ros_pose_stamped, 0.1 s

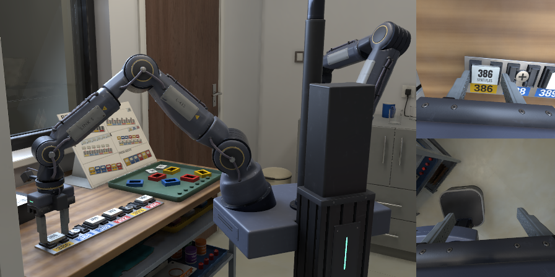R 337 -289 223, 0 0 -100, 0 -100 0, 110. L 70 698 35, 0 0 -100, 59 -81 0, 55. Base. Camera -1039 677 523, 92 -34 -22, -34 -94 0
right_pose: {position: {x: 0.3370, y: -0.2892, z: 0.2233}, orientation: {x: 1.000, y: 0.000, z: -0.001, w: 0.000}}
right_gripper: {position: 0.1100}
left_pose: {position: {x: 0.0699, y: 0.6979, z: 0.0345}, orientation: {x: -0.951, y: -0.308, z: 0.001, w: 0.001}}
left_gripper: {position: 0.0548}
base: {forward: 0.0000, left: 0.0000, turn_left: 0.000}

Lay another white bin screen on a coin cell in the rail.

right_pose: {position: {x: 0.3369, y: -0.2890, z: 0.2234}, orientation: {x: 1.000, y: 0.000, z: -0.001, w: 0.000}}
left_pose: {position: {x: 0.0703, y: 0.6977, z: 0.0415}, orientation: {x: -0.952, y: -0.307, z: 0.000, w: 0.002}}
